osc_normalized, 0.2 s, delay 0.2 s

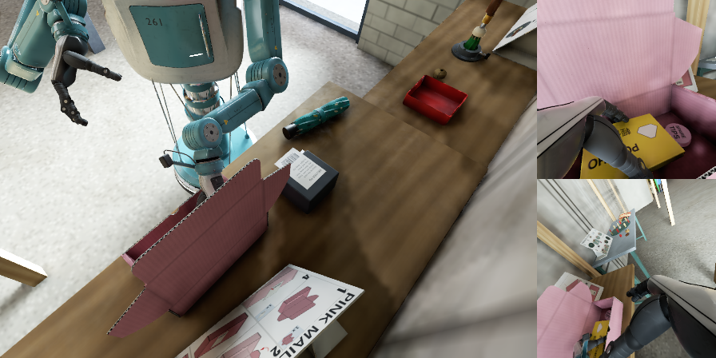R 485 -96 1075, 59 72 -36, 59 -69 -42, 96, tips 15 -12 123, 21 106 124, 4 106 125. L 691 105 848, 41 -34 -85, -71 -70 -6, 89, tips 15 6 125, 20 -94 127, 4 -103 126. Base. Camera 977 239 1516, -53 2 -85, 4 100 -1

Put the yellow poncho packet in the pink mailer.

[0.000, 0.000, 0.000, 0.000, 0.000, 0.000, -1.00, 0.000, 0.000, 0.000, 0.000, 0.000, 0.000, 0.000, 0.000, 0.000, -0.004, -0.001, -0.088, 0.000, 0.000, 0.000, -0.55, 0.000, 0.000, 0.000, 0.000, 0.000, 0.000, 0.003, 0.007, 0.001, 0.000, 0.000, 0.000]
